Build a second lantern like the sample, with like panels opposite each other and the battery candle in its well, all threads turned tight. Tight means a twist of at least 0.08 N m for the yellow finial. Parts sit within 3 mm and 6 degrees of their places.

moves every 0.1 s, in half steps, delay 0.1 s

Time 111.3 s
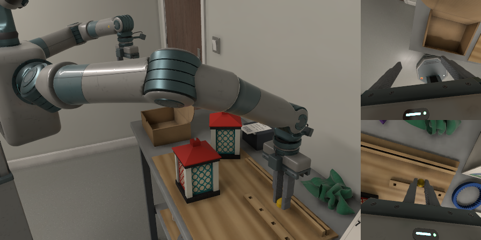C524 R558642423501600500551499414023e487539389 L431602592500600500564500423128e362548639

R436438537499408502500
R433444540499406502500
R431446541499404502500
R431446541499404502500e473518465
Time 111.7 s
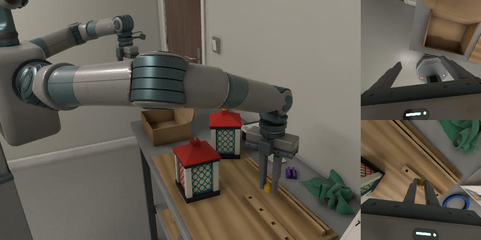C524 R548634429501600500585499448023e482540382 L431602592500600500564500423128e362548639

R429448541499404502500e477522468
R429448541499404502500e478524470
R429448541500404500500e480518475
R429448541499404502500e486512483
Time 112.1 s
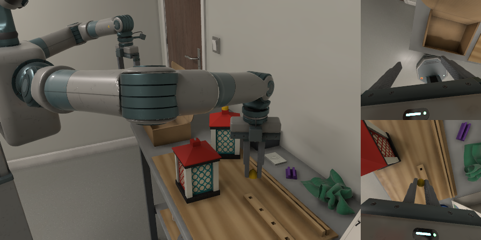C524 R538626435501600500600499496023e478544376 L431602592500600500564500423128e362548639

R429448541499404502500e491510489
R431450539499404502500e492504491
R431450539499404502500
R429450539499404502500
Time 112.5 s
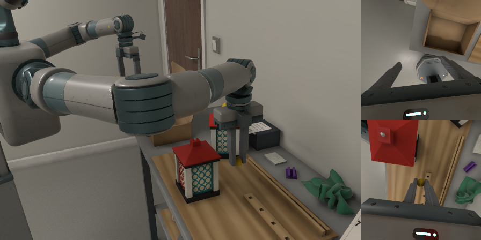C524 R528619441501600500589499545023e476547374 L431602592500600500564500423128e362548639

R429450539499404502500
R429448541500404500500
R431448541500404500500
R429448541499404502500
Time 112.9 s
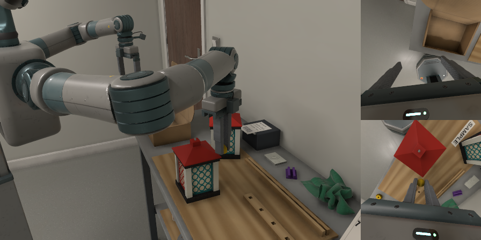C524 R518612447501600500556500583023e475545373 L431602592500600500564500423128e362548639

R429448541499404502500
R429450541499410502500
R428454543501420503500
R434470538501438503500
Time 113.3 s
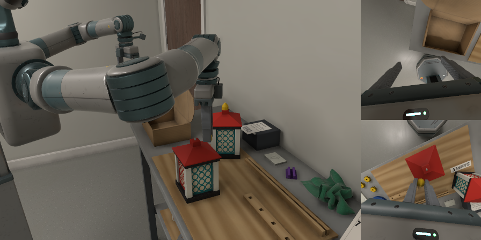C524 R508604453501600499511500599023e475538375 L431602592500600500564500423128e362548639

R447492530502460501500
R462510520500478500500
R480518511
R490514505500496500500
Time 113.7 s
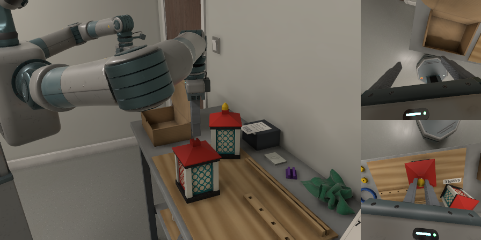C524 R501604457501600500494500600023e476535376 L431602592500600500564500423128e362548639

hold
hold
hold
hold
hold
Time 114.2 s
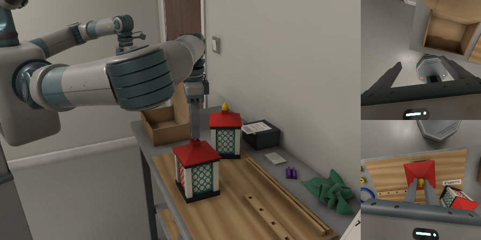C524 R501605457500600500493500600023e476535376 L431602592500600500564500423128e362548639

hold
R496500499
R495504496
R495508496
R495510496
R496510499
R496510499
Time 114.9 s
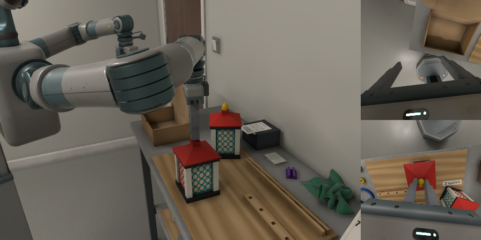C524 R501607457500600500493500600023e476537376 L431602592500600500564500423128e362548639

hold
hold
hold
R498500499
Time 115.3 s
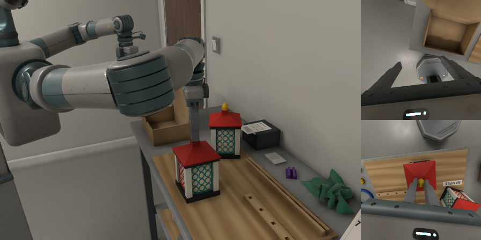C524 R500608457500600500493500600023e476538375 L431602592500600500564500423128e362548639

R497500501499504502500
R497500501499528502500
R498500499500558500500e503492505
R498500499500596500500
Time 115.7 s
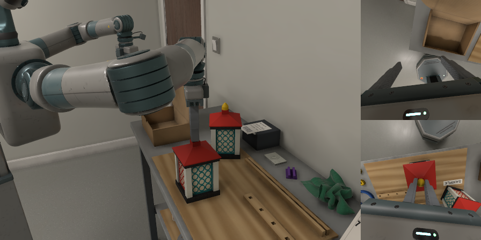C524 R501608457500600500503500600023e476537376 L431602592500600500564500423128e362548639

R498500499500628500500
R498500499500648500500
R496500499500658500500
R496500499500662500500e498478506
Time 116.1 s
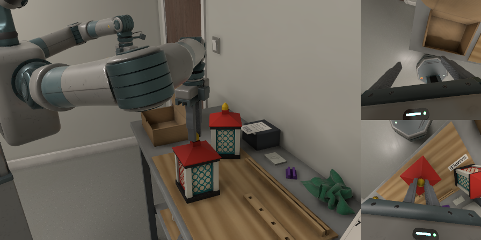C524 R501608457500600500566500575023e475535376 L431602592500600500564500423128e362548639

R496500499500664500500
R496500499500664500500
R496500499500664500500
R496500499500664500500
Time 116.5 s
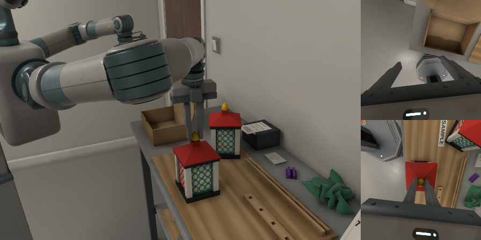C524 R501608457500600500600500500023e475531377 L431602592500600500564500423128e362548639

R496500499500664500500
R496500499500664500500
R496500499500664500500
R496500499500664500500
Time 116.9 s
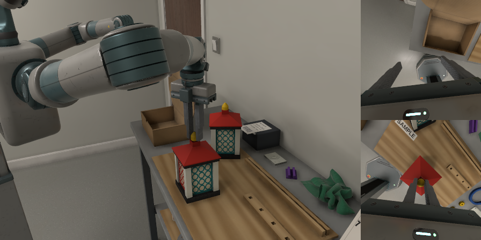C524 R501608457500600500566500425023e474525378 L431602592500600500564500423128e362548639

R496500499500664500500e493460515
R496500499500664500500
R498500499500664500500
R496500499500664500500
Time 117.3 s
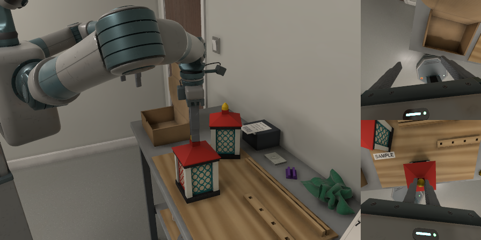C524 R501608457500600500487500401023e472518380 L431602592500600500564500423128e362548639

R496500499500660500500
R496500499500644500500
R496500499500620500500
R497500501500582500500
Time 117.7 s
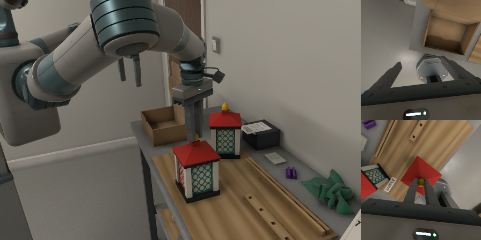C524 R501608457500600500421500439023e470510383 L431602592500600500564500423128e362548639

hold
R496500501500520500500
hold
R496500499
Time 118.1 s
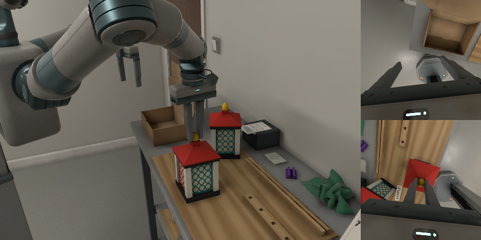C524 R501608457500600500410500456023e470508385 L431602592500600500564500423128e362548639

hold
R497498501
hold
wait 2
R498498499500500500500
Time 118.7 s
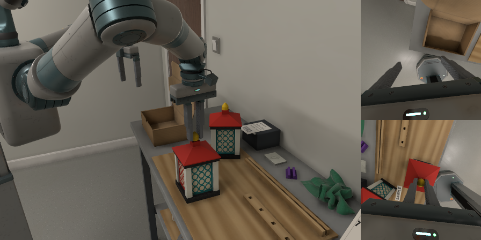C524 R501608457500600500410500456023e470508385 L431602592500600500564500423128e362548639

hold
hold
hold
R496498501500500500514
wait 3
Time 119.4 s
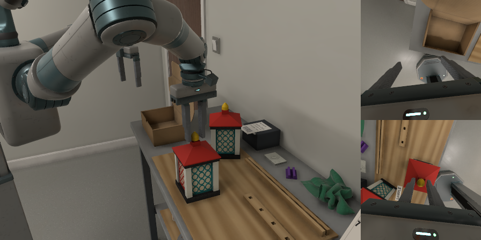C524 R501608457500600500410500456037e470508385 L431602592500600500564500423128e362548639

hold
R498496499500482500500
R496496499500454500500
R498496499501416498500
R496498499501382498500
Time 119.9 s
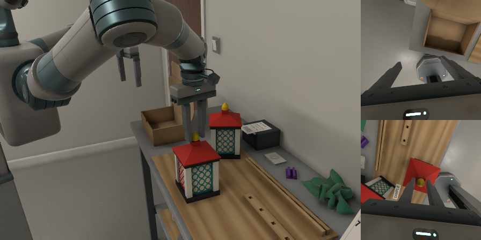C524 R501608457500600500419500441037e470510384 L431602592500600500564500423128e362548639

R496498499501358498500
R496498499500344500500
R498498499500338500500
R498498499500336500500
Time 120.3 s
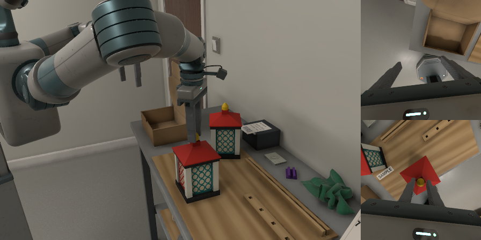C524 R501608457500600500483500401037e472518380 L431602592500600500564500423128e362548639

R497498501500336500500
R496498501500334500500
R496498499500334500500
R496498499500334500500
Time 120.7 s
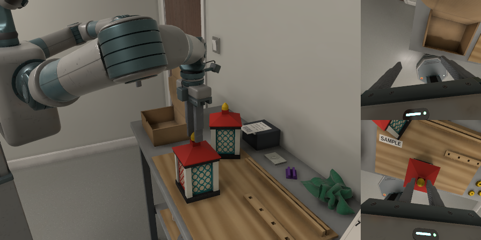C524 R501608457500600500564500423037e473525378 L431602592500600500564500423128e362548639

R498498499500334500500
R498498499500336500500
R498498499500336500500
R496498501502336501500
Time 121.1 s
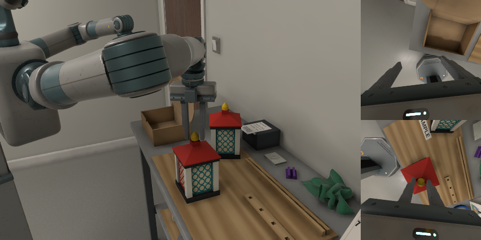C524 R501608457500600500600500498037e475531377 L431602592500600500564500423128e362548639

R496496499502334501500
R496496499500334500500
R496498499500334500500
R496498499500334500500
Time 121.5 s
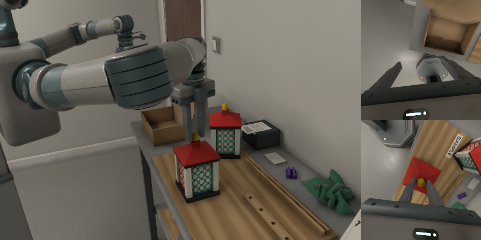C524 R501608457500600500567500575037e475535376 L431602592500600500564500423128e362548639

R496498501500334500500e508518502
R497498501500336500500
R498498499500348500500
R498498499500368500500
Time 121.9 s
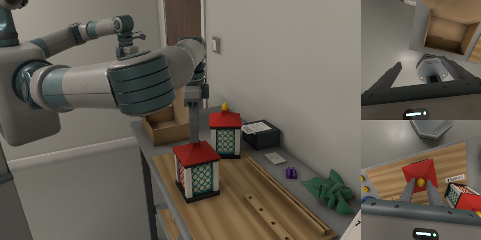C524 R501608457500600500488500599037e476538376 L431602592500600500564500423128e362548639

R496496499501402498500
R496498499500440500500
hold
R498498499500490500500
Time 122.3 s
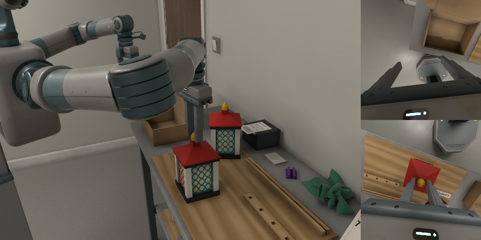C524 R501608457500600500448500585037e476539376 L431602592500600500564500423128e362548639

hold
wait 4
R494498498
hold
hold
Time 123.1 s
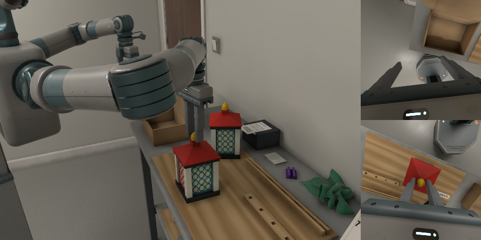C524 R501608457500600500447500585037e476539375 L431602592500600500564500423128e362548639

hold
R497498501500500500477
hold
hold
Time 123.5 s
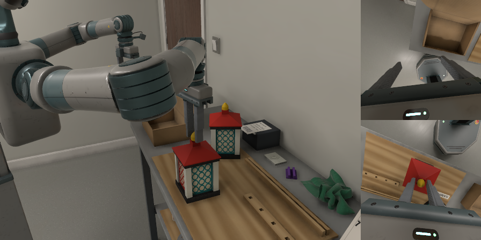C524 R500608457500600500447500585023e476539375 L431602592500600500564500423128e362548639

hold
R496496499
R496498499500516500500
R496500499500544500500
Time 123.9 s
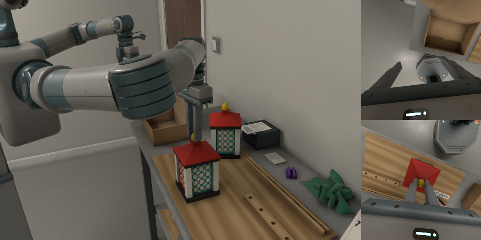C524 R500608457500600500448500585023e476539375 L431602592500600500564500423128e362548639

R496500499500582500500
R496500499500618500500
R496500499500644500500e501490504
R498500499500658500500
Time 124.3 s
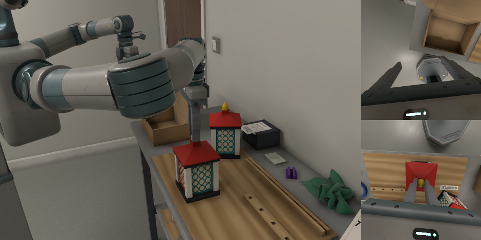C524 R500608457500600500496500600023e476538375 L431602592500600500564500423128e362548639

R498500499500662500500
R496500499500664500500
R496500499500664500500
R496500499500666500500
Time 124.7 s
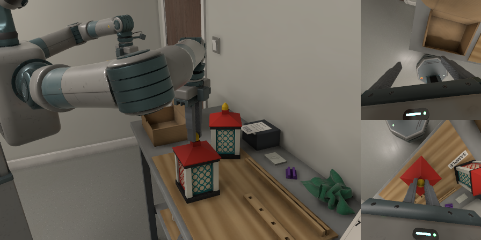C524 R500608457500600501572500569023e475536376 L431602592500600500564500423128e362548639

R496500499499666502500
R496500499499666502500
R497500497499666502500e497468510
R496500499499666502500
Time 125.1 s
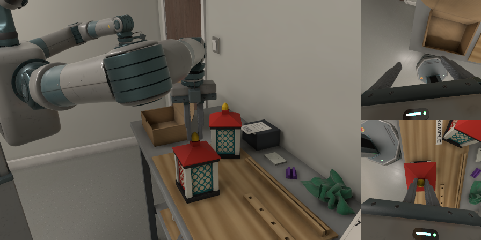C524 R501608457500600501599500490023e475532376 L431602592500600500564500423128e362548639

R496500499499666502500
R496500499500666500500
R496500499500666500500e495460515
R496500499500666500500
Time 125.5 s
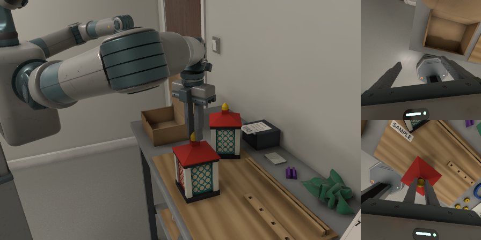C524 R501608457500600501557500418023e473526377 L431602592500600500564500423128e362548639

R496500499499666502500
R496500499499666502500
R496500499499666502500
R496500499500666500500
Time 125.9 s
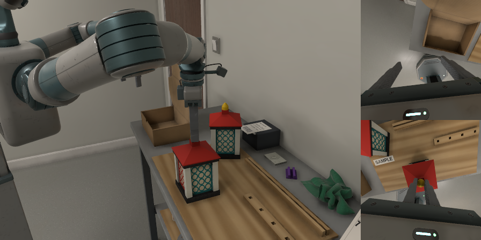C524 R501608457500600500474500403023e472519380 L431602592500600500564500423128e362548639

R496500499500652500500
R496500499500632500500
R496500499500598500500e499470518
hold
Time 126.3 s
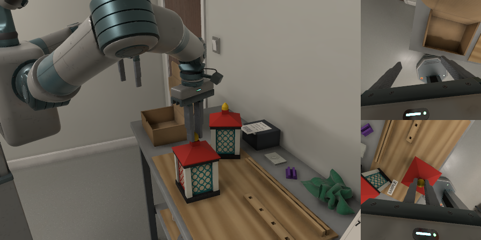C524 R501608457500600500416500445023e470511383 L431602592500600500564500423128e362548639

hold
hold
R496500501500504500500
hold
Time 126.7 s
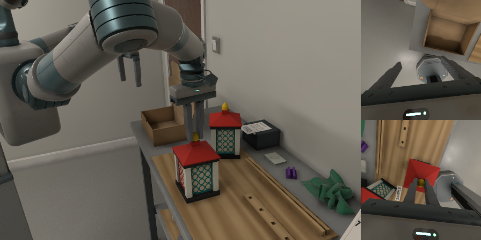C524 R501608457500600500410500456023e470511383 L431602592500600500564500423128e362548639

hold
hold
R498498499500500500500
hold
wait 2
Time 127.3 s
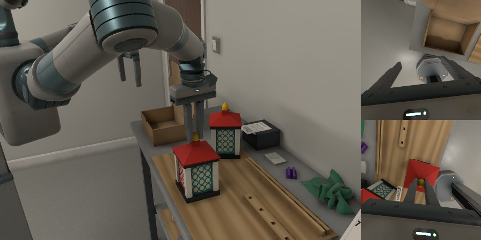C524 R501608457500600500410500457023e470510383 L431602592500600500564500423128e362548639

R496498501
R496498501500500500514
hold
hold
hold
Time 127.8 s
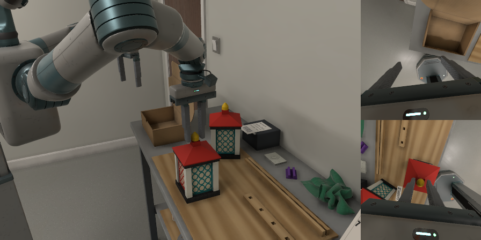C524 R500608457500600500410500457037e470510383 L431602592500600500564500423128e362548639

R498496499500486500500
R496496499500460500500
R496496499500424500500
R496498499500386500500
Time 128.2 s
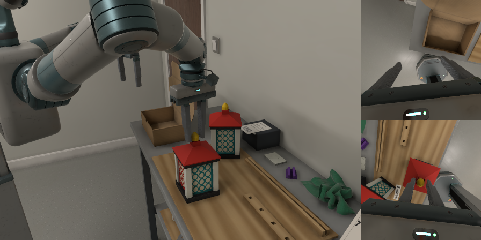C524 R500608457500600500418500443037e470512382 L431602592500600500564500423128e362548639

R496498501500358500500
R497498501500342500500
R497498501500336500500
R497498501500334500500
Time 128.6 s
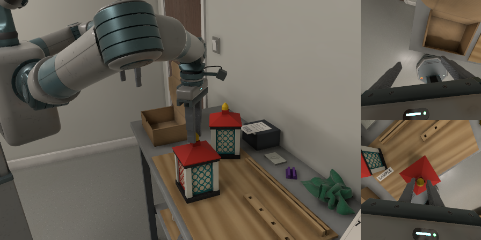C524 R500608457500600500480500402037e472520379 L431602592500600500564500423128e362548639

R496498499500332500500
R496498499500332500500
R496498499502332501500
R496498499502336501500
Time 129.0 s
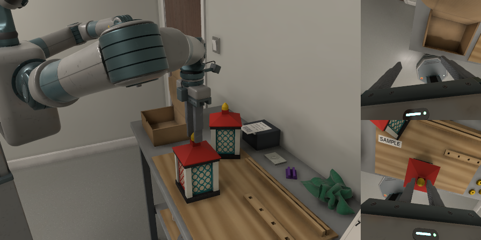C524 R500608457500600500562500422037e474527377 L431602592500600500564500423128e362548639

R498498499502338501500
R498498499501340498500
R498498499501340498500
R496498499501340498500
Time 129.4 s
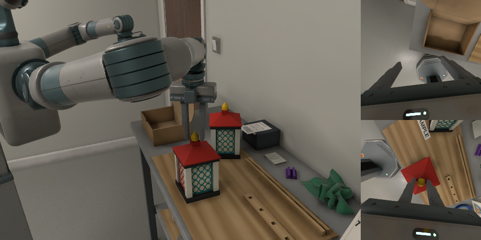C524 R501608457500600500600500494037e475532376 L431602592500600500564500423128e362548639

R496498499500340500500
R496498499500338500500e508520502
R498496499500338500500
R496498501500340500500
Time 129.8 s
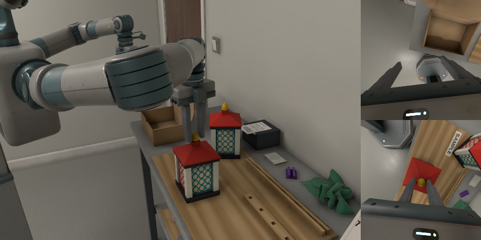C524 R500608457500600500571500570037e475536376 L431602592500600500564500423128e362548639

R496498501500340500500
R496498499500340500500
R498498499500340500500
R498498499500354500500
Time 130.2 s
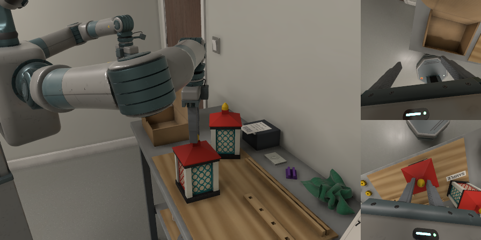C524 R500608457499600500495500600037e476538375 L431602592500600500564500423128e362548639

R498498499501376498500
R496496499501412498500
hold
hold
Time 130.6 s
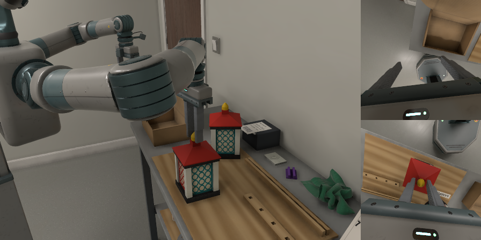C524 R500608457500600500444500583037e476540375 L431602592500600500564500423128e362548639

R497498501500492500500
R497498501
hold
hold
